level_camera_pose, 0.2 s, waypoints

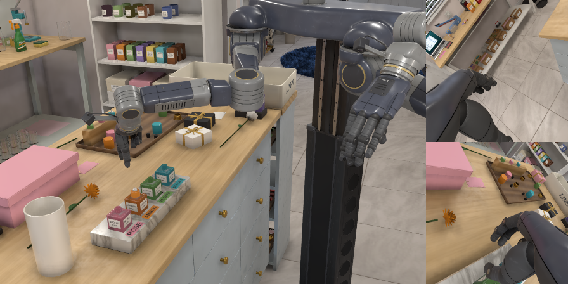R -268 585 1223, 0 100 2, -28 -2 96, 36, tips 14 21 124, 24 72 125, 6 73 126, -10 40 63, -22 39 56. L 278 387 831, 0 100 0, 77 0 64, 96, tips 15 12 123, 21 -106 124, 4 -106 125, -13 -107 122, -28 -104 102. Base. Camera 737, -1 40 91, 100 3 0
R433646556500600502472498596036t500500500i500500500m500500500r500500500l500500500 L570597458500600500577500564096t500500500i500500500m500500500r500500500l500500500 B500500500

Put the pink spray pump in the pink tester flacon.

R427647571499600502463498593036i499500501r500500502l501499503
